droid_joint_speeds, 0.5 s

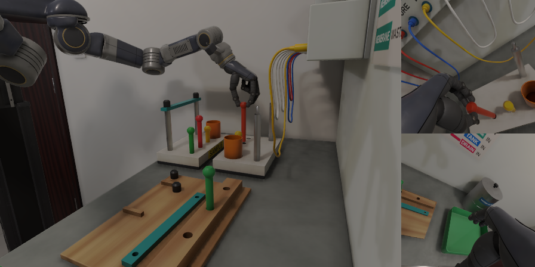R joints -47 78 44 93 -56 -103 -24, 543 -105 338, 0 0 -100, 100 0 0, 96, tips 15 -12 123, 21 106 124, 4 106 125, -13 107 122, -28 104 102. L joints 77 75 -73 73 57 -67 22, 530 557 179, -1 0 -100, -88 -48 1, 16, tips 15 -29 124, 23 -61 125, 6 -60 125, -10 -43 56, -22 -42 51. Torso joints 625. Base. Camera 1027 -134 312, -69 68 -27, 71 71 -4

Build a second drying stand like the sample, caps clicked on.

[0.00, 0.00, 0.00, -0.01, 0.00, 0.00, 0.00, 0.00, 0.000, 0.000, 0.000, 0.000, 0.000, 0.000, 0.000, 0.000, 0.000, 0.000, 0.000, 0.000, 0.000, 0.000, 0.000, 0.00, -0.04, -0.02, -0.02, -0.03, 0.04, -0.01, 0.99, 0.000, 0.000, 0.000, 0.000, 0.000, 0.000, 0.000, 0.000, 0.000, 0.000, 0.000, 0.000, 0.000, 0.000, 0.000, 0.000, 0.000, 0.000, 0.000]
